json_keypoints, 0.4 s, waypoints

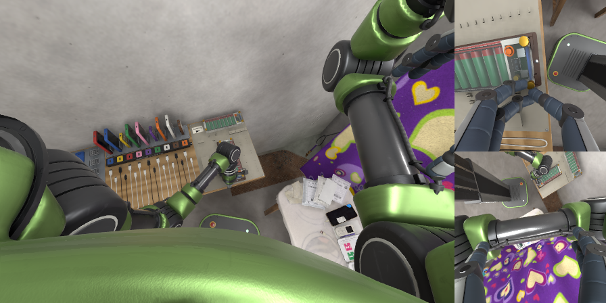R 272 -205 1622, 0 0 -100, 100 0 0, 126, tips 0 -75 146, 12 74 147, -12 74 147. L 351 47 898, 13 2 -99, -97 -21 -13, 0, tips 0 6 143, 12 -12 146, -12 1 142. Base. Head 10 66. Camera 93 12 1814, 40 7 -91, 17 -99 0
{"right": {"points": [271.8, -204.7, 1742.3, 198.5, -204.8, 1622.4, 344.6, -204.8, 1622.1], "thumb": [0.0, -74.9, 145.6], "index": [11.5, 73.7, 146.7], "middle": [-11.5, 73.7, 146.7]}, "left": {"points": [336.2, 44.9, 1017.4, 341.7, 44.7, 897.1, 361.1, 48.9, 899.6], "thumb": [0.0, 5.9, 142.5], "index": [11.5, -12.2, 146.1], "middle": [-11.5, 1.4, 142.5]}, "base": [0.0, 0.0, 0.000], "head": [0.170, 1.149]}

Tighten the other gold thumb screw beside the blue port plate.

{"right": {"points": [271.8, -205.2, 1742.2, 198.4, -205.4, 1622.4, 344.5, -205.4, 1622.1], "index": [11.5, 73.6, 146.8], "middle": [-11.5, 73.6, 146.8]}, "left": {"points": [338.2, 44.3, 1017.0, 342.4, 43.3, 896.6, 362.3, 44.5, 899.0], "thumb": [0.0, -11.4, 133.5], "index": [11.5, 7.1, 138.1], "middle": [-11.5, 9.8, 137.4]}, "base": [0.0, -0.2, 0.000], "head": [0.168, 1.147]}
